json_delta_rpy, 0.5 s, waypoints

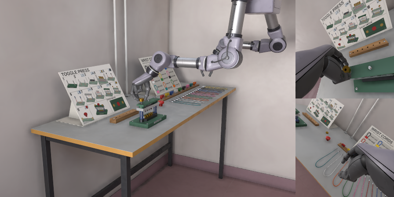R 352 -299 182, -4 13 -99, 96 26 0, 13, tips 15 27 125, 22 67 126, 5 43 74, -11 40 66, -27 38 59. L 467 345 142, 0 -1 -100, -94 -33 0, 20, tips 15 -26 125, 22 -61 125, 5 -60 125, -12 -43 55, -28 -40 51. Base. Camera -315 1648 496, 48 -85 -23, -87 -49 0

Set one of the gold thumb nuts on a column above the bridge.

{"right": {"thumb": {"thumb_x": -0.1, "thumb_y": 0.1, "thumb_z": 0.0}, "index": {"index_x": 0.3, "index_y": 0.0, "index_z": 0.0}, "middle": {"middle_x": 0.0, "middle_y": 0.0, "middle_z": 0.1}, "ring": {"ring_x": -0.2, "ring_y": 0.0, "ring_z": 0.1}, "little": {"little_x": -0.3, "little_y": -0.1, "little_z": -0.5}}, "left": {"position": {"x": -0.6, "y": -1.5, "z": -1.9}, "grip": 0.05, "thumb": {"thumb_x": 0.1, "thumb_y": -13.4, "thumb_z": -3.1}, "index": {"index_x": 0.0, "index_y": 3.3, "index_z": -1.1}, "middle": {"middle_x": 0.0, "middle_y": 9.4, "middle_z": -4.3}, "ring": {"ring_x": 0.2, "ring_y": 0.4, "ring_z": 0.4}, "little": {"little_x": 0.2, "little_y": -0.1, "little_z": 0.0}}}
